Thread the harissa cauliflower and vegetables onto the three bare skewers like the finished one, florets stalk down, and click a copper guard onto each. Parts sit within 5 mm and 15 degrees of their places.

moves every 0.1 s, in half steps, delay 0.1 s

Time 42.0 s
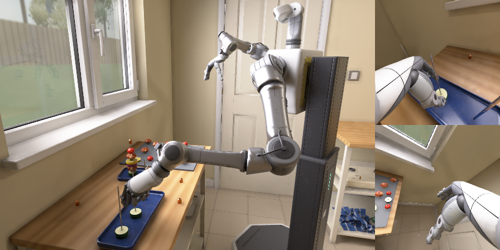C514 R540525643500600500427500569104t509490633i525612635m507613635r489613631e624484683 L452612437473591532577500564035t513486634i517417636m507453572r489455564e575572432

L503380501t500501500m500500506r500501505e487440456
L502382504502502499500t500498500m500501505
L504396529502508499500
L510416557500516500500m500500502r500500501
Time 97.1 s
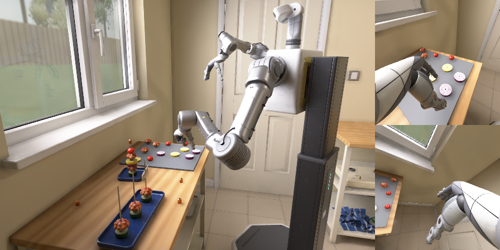C514 R540525643500600500428500569104t509490633i525612635m507613635r489613631e624484683 L501608562534591526561499421043t512490634i516409635m506453580r489457571e536574449

L540524598502536499500
L535520587503532501500
L527514565503524501500
L519508542501514502500
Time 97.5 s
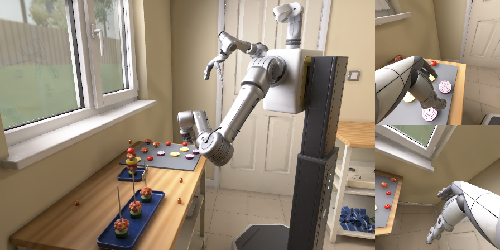C514 R540525643500600500428500569104t509490633i525612635m507613635r489613631e624484683 L509613581539591516540499408043t512490634i516409635m506453580r489457571e525578465

L509502520500506500500
hold
hold
hold
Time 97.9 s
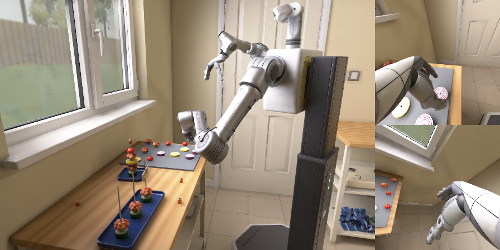C514 R541525643500600500427500569104t509490633i525612635m507613635r489613631e624484683 L511614586540591514533499406043t512490634i516409635m506453580r489457571e523579471

hold
hold
L502516499i500503500
L502534499t500497500i500506500
L504544498
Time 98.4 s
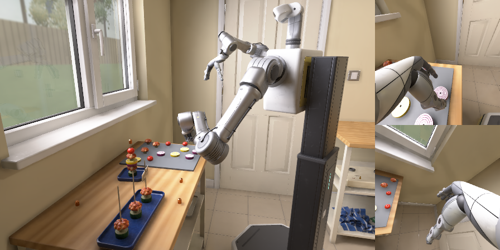C514 R541525643500600500428500569104t509490633i525612635m507613635r489613631e624484683 L511617586540591514533499406043t512490634i516410635m506453580r489457571e523580471

L502542499i500505500
L502534499t500498500i500505500
L502524499501500502500t500498500i500505500
L502512499t500498500i500504500
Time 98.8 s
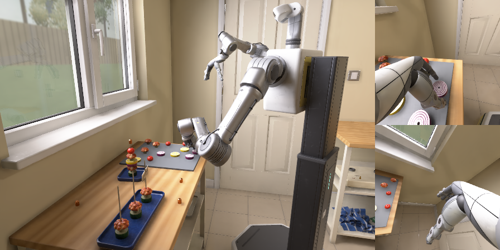C514 R541525643500600500427500569104t509490633i525612635m507613635r489613631e624484683 L511625586540590514533500406036t512487634i516417635m506453580r489457571e526582471

Lt500497500i500504500
Li500504500
Lt501496500i500504500
Li500504500
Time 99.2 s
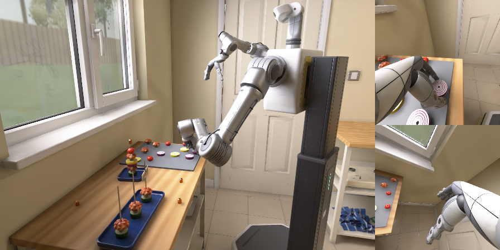C514 R541525643500600500427500569104t509490633i525612635m507613635r489613631e624484683 L511626586540591514533500406033t513486634i516421635m506453580r489457571e526582471

Lt501495500i500504500
Lt501495500i500504500
Lt501495500i500504500
L503488501t501494500i500501500
L501472497t500495500i500503500
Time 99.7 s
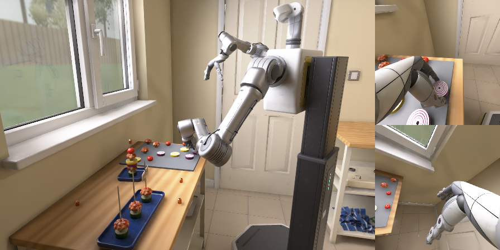C514 R541525643500600500427500569104t509490633i525612635m507613635r489613631e624484683 L511626586540591514533499406030t513485634i517425635m507453580r489457571e526582471

L498448486500496500500t500492499i500508498m500500498r500499497
L495434469500488500500t500490499i501513497m500500496r500500497
L486438439500478500500t500490499r500500497e521486444
L478452411502470499500t501487498i502513497m500500497r500500497
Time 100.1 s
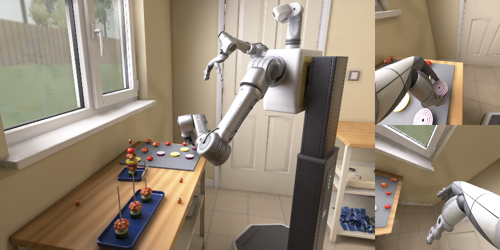C514 R540525643500600500427500569104t509490633i525612635m507613635r489613631e624484683 L510617583539591515537500407027t513482634i516426635m507453578r489456569e525580468

L472466394500466500500t501487498m500500497r500500497
L472472388500464500500t500487498m500500497r500500497
L471478386500462500500t500488498m500500497r500499497
L471478386500462500500t500488498m500500497r500499497
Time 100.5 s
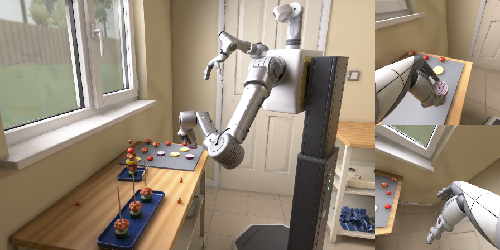C514 R541525643500600500427500569104t509490633i525612635m507613635r489613631e624484683 L504609564535591524557500418026t513482634i517427635m507453574r489457566e535575450

L471478386500462500500t500488498m500500497r500499497
L472478383497460499500t500488498m500500497r500499497
L473480385498460501500t500488498m500499497e582476448
L472480388498462501500t500488498r500499499e579478456
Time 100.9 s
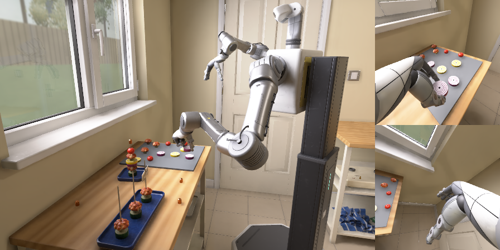C514 R541525643500600500427500569104t509490633i525612635m507613635r489613631e624484683 L497605541527590533577500436026t513482634i517427635m507453570r489455562e551568434

L471480386500462500500t500488498r500499499
L471478386500460500500t500488498
L471478386498460501500t500488498
L473478387498460501500t500488498
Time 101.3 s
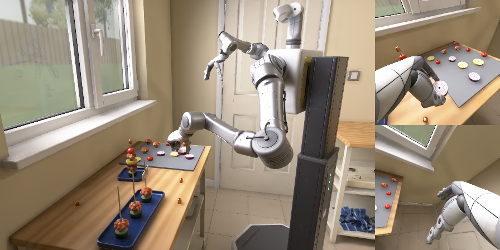C514 R541525643500600500427500569104t509490633i525612635m507613635r489613631e624484683 L490600519517590539591500459026t513482634i517427635m507452568r489454560e567563425

L473480385498460501500t500488498
L471480386500460500500t500488498
L471478386500460500500t500488498
L472478388500462500500t500488498
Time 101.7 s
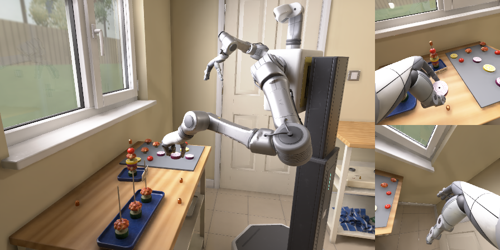C514 R541525643500600500427500569104t509490633i525612635m507613635r489613631e624484683 L483596496506590542599500485026t513482634i517427635m507452568r489454560e579558421

L473478387497460499500t500488498
L472478388497460499500t500488498
L472478388498460501500t499488498
L471478386498460501500t499488498
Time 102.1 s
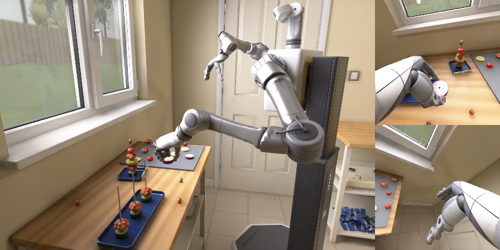C514 R541525643500600500427500569104t509490633i525612635m507613635r489613631e624484683 L477592474495591542599500512026t513482634i517427635m507452568r489454560e586556420

L472478388498460501500t499488498
L472478388500460500500t499488498
L472480388500460500500t499488498
L472478388498460501500t499488498
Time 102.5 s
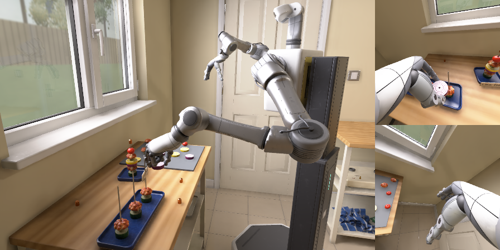C514 R541525643500600500427500569104t509490633i525612635m507613635r489613631e624484683 L469587451484590539592499539026t513482634i517427635m507452568r489454560e587556420

L472478388498460501500t499488498
L473478391498460501500t499488498
L473480396498462501500t499488498
L478482407498466501500t499488498
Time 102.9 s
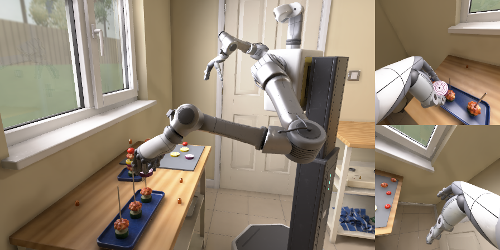C514 R541525643500600500427500569104t509490633i525612635m507613635r489613631e624484683 L463583429474590534578499562026t513482634i517427635m507452568r489454560e584556420

L484486430498474501500t499488498
L491490456498484501500t499488498
L496494477498492501500t499488498
Lt499492499i501508498
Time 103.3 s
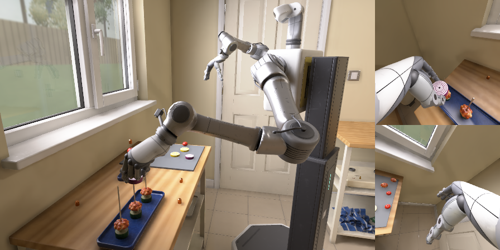C514 R540525643500600500427500569104t509490633i525612635m507613635r489613631e624484683 L458580414468590528566500575026t513482634i517427635m507452568r489454560e579556420

Lt498495500i500505499m500500501r500500501
L503498501t498495500m500500502r500501502
Lt499494499m500500503r500501503
Lt499493499
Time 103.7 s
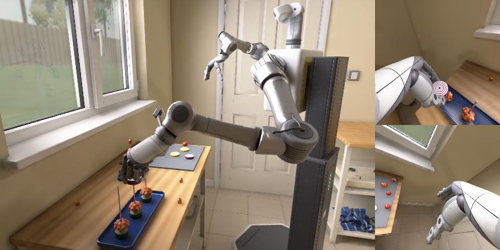C514 R541525643500600500427500569104t509490633i525612635m507613635r489613631e624484683 L458580413468591527565500576027t513483634i516427635m507452569r489454561e578556420

Lt499493499r500500502
Lt499494499i501506499m500501501
L502498499t498494499
L493498499t498494499
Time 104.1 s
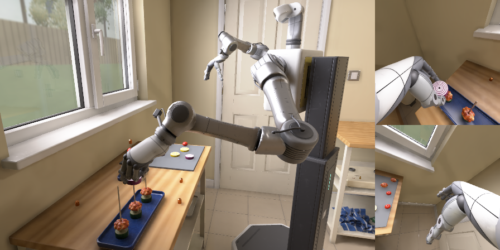C514 R541525643500600500427500569104t509490633i525612635m507613635r489613631e624484683 L458580413468591527565500576027t513483634i516426635m507452571r489455564e578556420

L481498497t499494500m500500501
L466498498t499494500
L456500495t499493500
L456498495t499493499e453490499
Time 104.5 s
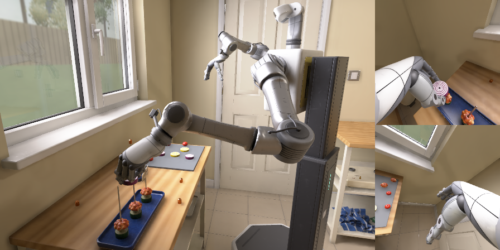C514 R541525643500600500427500569104t509490633i525612635m507613635r489613631e624484683 L454580412468591527565500576027t513483634i517427635m507453572r489455564e574556420

L465500496t499493499
L481502497t498492499i501508499m500499499
L496508500t498494499i501506499
L502512499t498494499
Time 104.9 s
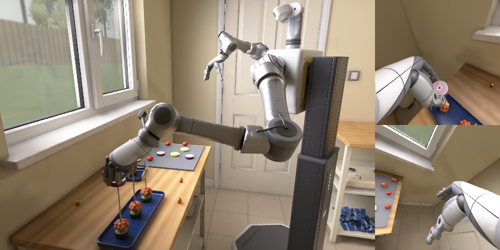C514 R540525643500600500427500569104t509490633i525612635m507613635r489613631e624484683 L446581412468591528565500576027t513483634i517426636m507453572r489455564e567554420

L504520500t498494499m500500501
L503536501t498494499
L503554501t498493499
L502576499t498493499
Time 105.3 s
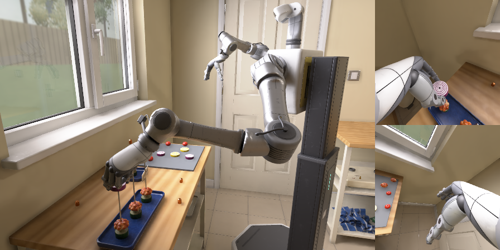C514 R541525643500600500427500569104t509490633i525612635m507613635r489613631e624484683 L446586412468591527565500576027t513483634i517427636m507452572r489455564e567557421

L504590498t498493499
L503588501t498493499
L503574501t498493500
L503554501t498492499i500507498m500500499e496520515
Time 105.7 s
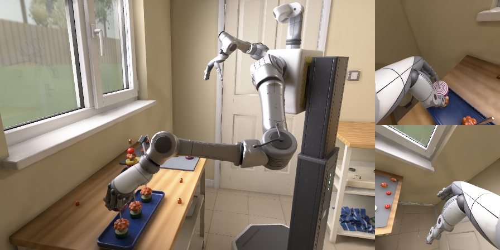C514 R540525643500600500427500569104t509490633i525612635m507613635r489613631e624484683 L446603412468591527565500576027t513483634i517427636m507452572r489455564e568565427

L503536501t498493499i500506499
L504520500t498493499
L504510500t498493499m500500501
L504504498t498494499
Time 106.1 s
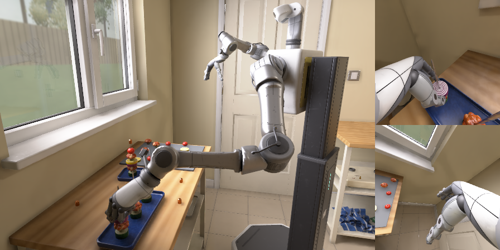C514 R541525643500600500427500569104t509490633i525612635m507613635r489613631e624484683 L446612412468591527565500576027t513483634i516426636m507452571r489455564e568568429

Lt498494499
Lt498494499
Lt498494499
Lt499495500i501505499
L503498501t499498500i500502500
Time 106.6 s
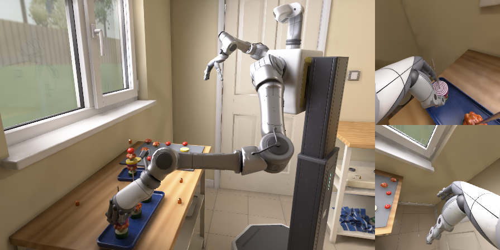C514 R541525643500600500428500569104t509490633i525612635m507613635r489613631e624484683 L446613412468591527565500576027t513483634i516426636m507452572r489455564e568569430

Lt500501500i500499500
L503496501
L502492499t500501500i500499500
L502482499t500501500i500499500
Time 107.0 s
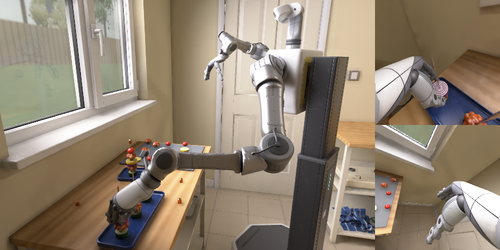C514 R541525643500600500427500569104t509490633i525612635m507613635r489613631e624484683 L446613412468591527565500576029t513484634i516425636m507452572r489455564e568569430

L502468499t500503500i500497500
L503442501t499505500i500492500m500500502r500501502
L503416501t499508500i500487500r500501505
L503396501t499508500i500487500m500501506r500501505
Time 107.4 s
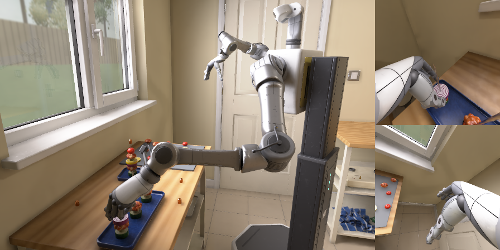C514 R540525643500600500427500569104t509490633i525612635m507613635r489613631e624484683 L446607412468591527565501576034t512487634i516421636m507452573r489455564e568567428

L502390505t499505500r500501505
L504400529502504499500t500501500m500500505
L507420558502510499500t500498500m500500502e495466480
L509448588500512500500t501497500e496482491
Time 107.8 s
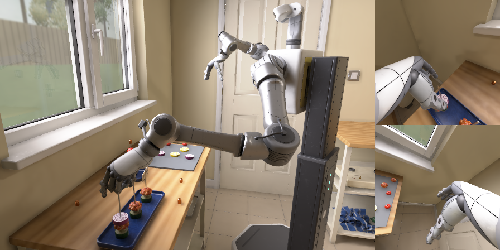C514 R541525643500600500427500569104t509490633i525612635m507613635r489613631e624484683 L446587414468591528566500575047t511494634i516409636m507453579r489456570e567558422

L510472605500514500500t501497500
L510490614500514500500
L509496617502516499500
L508496615502516499500
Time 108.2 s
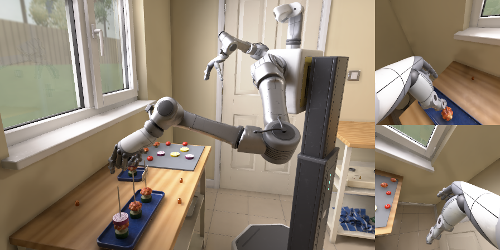C514 R541525643500600500428500569104t509490633i525612635m507613635r489613631e624484683 L448580434470591530572501569044t512491634i516409636m507453580r489457571e567557422

L510496614502518499500
L510498616500518500500e473510512
L511502613500518500500
L510506614502518499500
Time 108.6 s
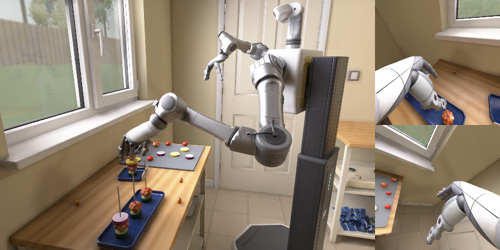C514 R540525643500600500427500569104t509490633i525612635m507613635r489613631e624484683 L450579458474591533579501561043t512490634i516409636m507453580r489457571e563561425

L509512612502518499500
L509516612502518499500
L509516612502516499500e458522530
L509520612502516499500e456522533
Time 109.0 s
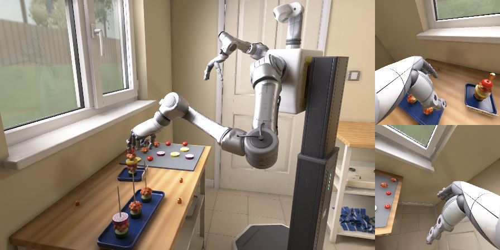C514 R540525643500600500427500569104t509490633i525612635m507613635r489613631e624484683 L451582481479591536586500551043t512490634i516409636m507453580r489457571e556565430

L511522611500516500500e456526539
L510526610500516500500e459530545
L510526610503514501500e459532549
L510530610503514501500
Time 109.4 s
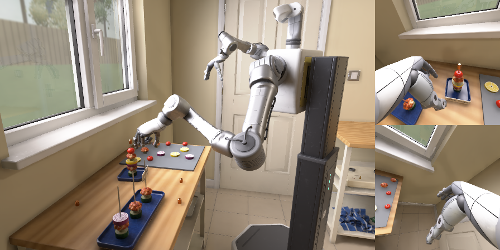C514 R540525643500600500428500569104t509490633i525612635m507613635r489613631e624484683 L453587504483591538591500541043t512490634i516409636m507453580r489457571e548570438

L510532610502514499500
L509534608500514500500
L509536608500514500500
L511538607500514500500
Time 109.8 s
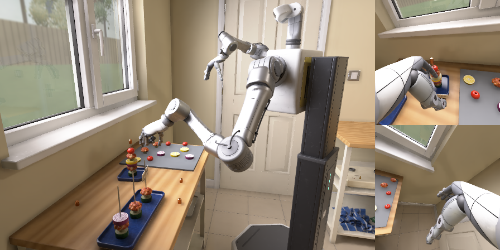C514 R540525643500600500428500569104t509490633i525612635m507613635r489613631e624484683 L455594526486591540595500533043t512490634i516409636m507453580r489457571e540577449

L510538605502514499500e472526565
L510538605503516501500e473524567
L510538605503516501500e476524568
L511540607500516500500e478524573
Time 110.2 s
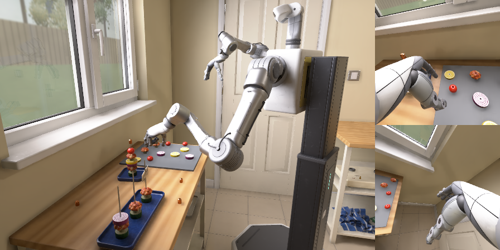C514 R540525643500600500428500569104t509490633i525612635m507613635r489613631e624484683 L457602548491591541597500523043t512490634i516409636m507453580r489457571e535583463

L508538606500514500500e479520575
L507536600500514500500e482516572
L508532586503512501500e486514561
L508522562503510501500
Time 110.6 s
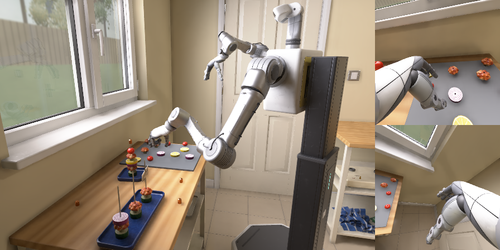C514 R541525643500600500428500569104t509490633i525612635m507613635r489613631e624484683 L458611570495591541599500512043t512490634i516409636m507453580r489457571e531588478

L506514537
L503504516
L502502505500500500500
L502498499
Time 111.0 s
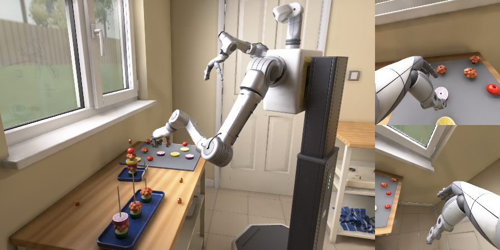C514 R541525643500600500427500569104t509490633i525612635m507613635r489613631e624484683 L459615579497591542600500508043t512490634i516409636m507453580r489457571e530589484

hold
hold
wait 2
L502514499
L502532499t501497500i500503500
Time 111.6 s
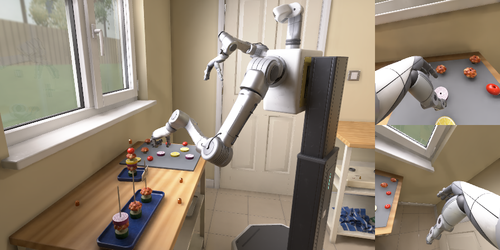C514 R541525643500600500428500569104t509490633i525612635m507613635r489613631e624484683 L459615579497591542600500508043t512490634i516409636m507453580r489457571e530589484

L504542498
L504542498
L502534499t501497500i500503499
L503524501i500504499
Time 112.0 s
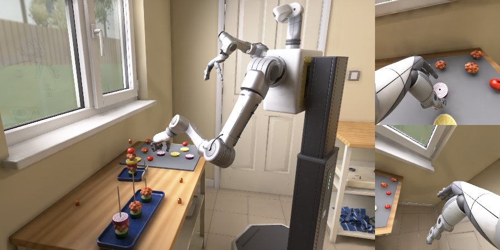C514 R541525643500600500427500569104t509490633i525612635m507613635r489613631e624484683 L459622579497591542600500508040t512488634i516411636m507453580r489457571e533591484

L502512499i500504500
Lt501498500i500505500
Li500505500
Li500505500
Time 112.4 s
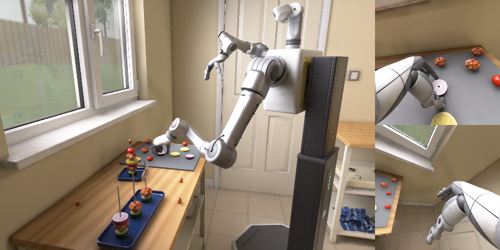C514 R541525643500600500427500569104t509490633i525612635m507613635r489613631e624484683 L460626579497591542600500508035t513486634i516416635m507453580r489457571e534591485

Lt501497500i500504500
Li500504500
Lt501496500i500505500
Lt501495500
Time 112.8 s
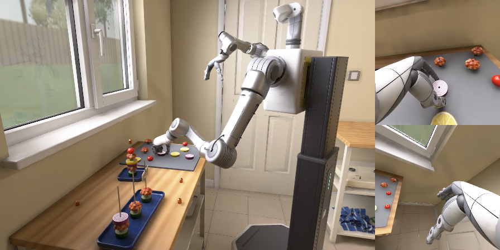C514 R541525643500600500427500569104t509490633i525612635m507613635r489613631e624484683 L460626579497591542600500508031t513485634i517421635m507453580r489457571e534592485

Lt500499500i499500500
L502498499t500495500i500504499
L502486499t501490499i501508498m500500497r500500497
L501470497t501487499i502511498e485492496
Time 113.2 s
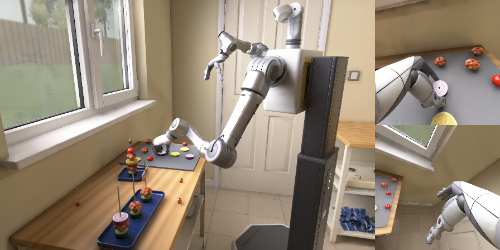C514 R541525643500600500427500569104t509490633i525612635m507613635r489613631e624484683 L460626579497591542600500508030t513484634i516423635m507453580r489457571e534592485

L502444484t500489499m500500496r500500497
L501426464500496500500t500488499i501512498m500500497r500500497
L504426435500492500500t501488498m500500497r500500497
L507440409500488500500t501487498m500500497r500500497
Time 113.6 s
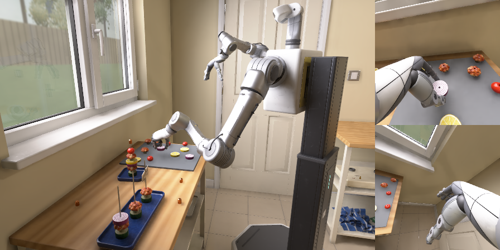C514 R541525643500600500427500569104t509490633i525612635m507613635r489613631e624484683 L459614574496591542600500510027t513482634i517425635m507453575r489456567e531589482

L507452394500488500500t500487498m500500497r500499497e517478425
L507458389500488500500t500488498i501512497m500500497r500499497e521474420
L507460387500486500500t500488498m500500497r500499497e526472421
L508462387499486498500t500488498m500500497r500499498
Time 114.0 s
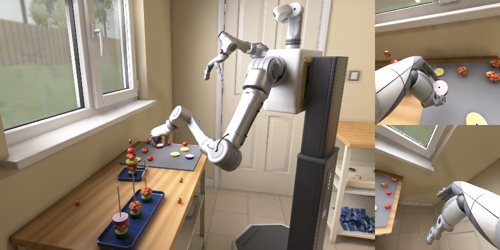C514 R541525643500600500427500569104t509490633i525612635m507613635r489613631e624484683 L460605553492590542598500518027t513482634i516425635m507453571r489456563e535585467

L507462387497486499500t500488498m500499498r500499498
L507462389498486501500t500488499m500499498r500498499
L507462389500486500500t500488499m500499499
L507462389500486500500t500488498m500499499e540462432
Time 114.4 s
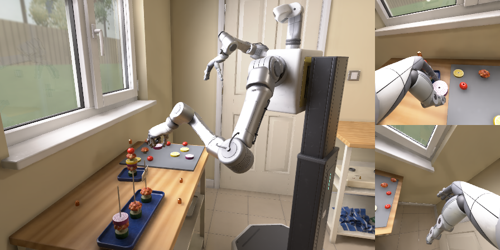C514 R540525643500600500427500569104t509490633i525612635m507613635r489613631e624484683 L461597530488591541596500528027t513482634i516425635m507452568r489454560e542580451

L507462387498486501500t500487498i502511498
L507462387498486501500t499491499i501508499
L507462389500488500500t499490499i501509499
L507462389500490500500t499489499i501511498
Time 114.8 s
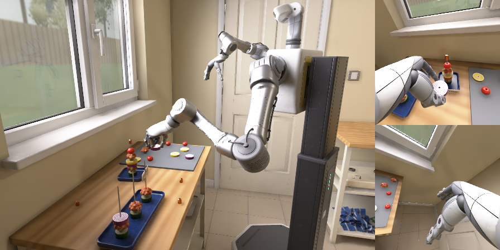C514 R541525643500600500427500569104t509490633i525612635m507613635r489613631e624484683 L461590507484590540593500537028t513482634i516425635m507451568r489453561e552572437

L508466387498490501500t500487498i502512497
L508468387498488501500t500487498e549456454
L508470385498488501500t500487498
L507472387500488500500t499487498
